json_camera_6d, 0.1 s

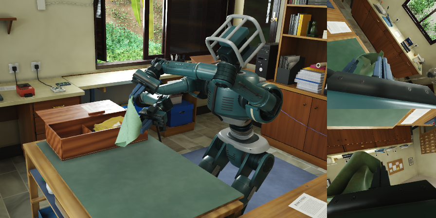R -88 83 1297, -45 51 -73, 89 18 -42, 2. L -120 -51 1295, -48 64 -59, -84 -53 11, 2. Base. Camera 764, 3 -95 -32
{"right": {"position": [-0.088, 0.083, 1.297], "rotation": [0.087, 0.839, 0.536, 0.887, 0.179, -0.425], "gripper": 0.002}, "left": {"position": [-0.120, -0.051, 1.295], "rotation": [0.241, -0.555, -0.796, -0.842, -0.528, 0.114], "gripper": 0.002}, "base": [0.000, 0.000, 0.000]}

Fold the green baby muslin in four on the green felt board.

{"right": {"position": [-0.090, 0.072, 1.294], "rotation": [0.081, 0.836, 0.544, 0.891, 0.184, -0.415], "gripper": 0.000}, "left": {"position": [-0.116, -0.059, 1.286], "rotation": [0.243, -0.543, -0.804, -0.840, -0.532, 0.105], "gripper": 0.002}, "base": [0.000, 0.000, 0.000]}
